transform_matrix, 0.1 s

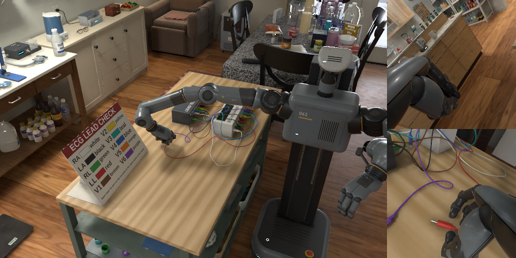R 197 -728 22, -28 -17 -94, -26 96 -10, 12, tips 17 27 107, 26 66 109, 6 44 75, -13 40 66. L 613 140 292, 17 -10 -98, -83 52 -20, 0, tips 15 -42 121, 24 -52 125, 6 -51 125, -13 -51 121. Base. Camera 1496 10 1129, -75 -33 -57, -40 92 0
right matrix: -0.924 -0.261 -0.279 0.197 -0.219 0.960 -0.173 -0.728 0.313 -0.099 -0.945 0.022; gripper: 0.012; thumb: 0.017 0.027 0.107; index: 0.026 0.066 0.109; middle: 0.006 0.044 0.075; ring: -0.013 0.040 0.066
left matrix: -0.525 -0.835 0.166 0.613 -0.851 0.515 -0.103 0.140 0.001 -0.196 -0.981 0.292; gripper: 0.000; thumb: 0.015 -0.042 0.121; index: 0.024 -0.052 0.125; middle: 0.006 -0.051 0.125; ring: -0.013 -0.051 0.121
base: 0.000 0.000 0.000

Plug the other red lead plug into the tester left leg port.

right matrix: -0.924 -0.263 -0.278 0.196 -0.221 0.960 -0.174 -0.728 0.312 -0.099 -0.945 0.021; middle: 0.006 0.043 0.074
left matrix: -0.525 -0.834 0.166 0.613 -0.851 0.515 -0.103 0.139 0.001 -0.196 -0.981 0.293; thumb: 0.016 -0.043 0.121; index: 0.024 -0.050 0.125; middle: 0.006 -0.050 0.124
